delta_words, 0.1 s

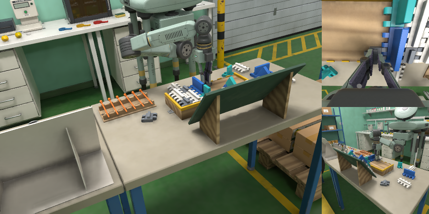R 149 536 1129, 0 100 0, -92 0 -40, 11. Base. Camera 1462, -5 51 86, 99 10 0

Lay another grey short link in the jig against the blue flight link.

R left 1 down 5 away 1 tipaway 0 close 11 B500500500
